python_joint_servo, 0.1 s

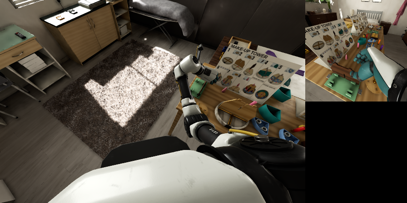R joints 26 10 79 -48 -102 124, 481 -463 207, 37 -45 -81, -64 -76 13, 36, tips 15 21 124, 21 72 125, 4 72 125, -13 73 122, -27 74 109. Torso joints 433. Base. Head -11 59. Camera 60 -17 721, 51 -10 -86, -19 -98 0
arm.servo_j([0.454, 0.170, 1.377, -0.838, -1.781, 2.158])
arm.gripper.move(0.036)
arm.move_thumb(0.015, 0.021, 0.124)
arm.move_index(0.021, 0.072, 0.125)
arm.move_middle(0.004, 0.072, 0.125)
arm.move_ring(-0.013, 0.073, 0.122)
arm.move_little(-0.027, 0.074, 0.109)
torso.move(0.433)
base.move(0.000, 0.000, 0.000)
head.move(-0.195, 1.023)

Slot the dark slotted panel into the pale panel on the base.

arm.servo_j([0.460, 0.181, 1.309, -0.820, -1.740, 2.204])
arm.move_little(-0.027, 0.075, 0.109)
